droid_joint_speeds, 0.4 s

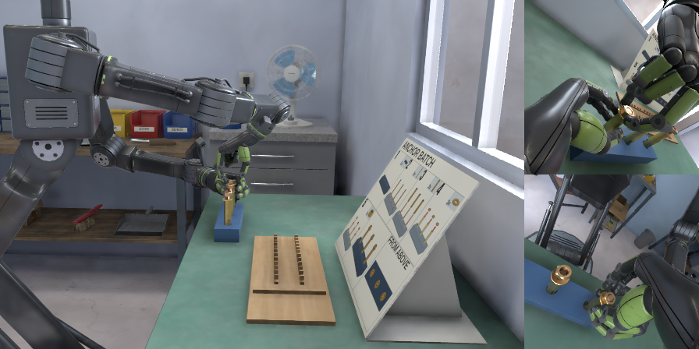R joints 75 3 -85 54 -68 99 71, 438 17 114, -4 0 -100, -95 31 3, 21, tips 13 29 124, 24 65 126, 5 65 125, -10 43 56, -22 42 51. L joints 9 28 -33 91 115 -32 -5, 439 21 76, -14 -98 -15, -99 14 0, 16, tips 15 -31 123, 25 -61 125, 6 -63 125, -10 -43 56, -22 -41 51. Torso joints 439. Base. Camera 186 -1312 441, 24 94 -23, 97 -24 2

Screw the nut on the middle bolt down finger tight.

[0.13, -0.05, 0.03, 0.00, 0.05, 0.20, -0.11, 0.69, 0.002, -0.003, 0.002, -0.003, 0.002, 0.000, 0.002, 0.003, 0.000, 0.000, -0.005, 0.013, 0.000, -0.003, 0.010, -0.01, -0.01, 0.01, -0.01, 0.01, -0.01, -0.02, 0.68, 0.000, 0.010, 0.003, -0.003, -0.011, 0.002, 0.002, -0.006, 0.000, 0.000, 0.005, 0.014, 0.002, 0.005, 0.013, 0.000, 0.000, 0.000, 0.000]
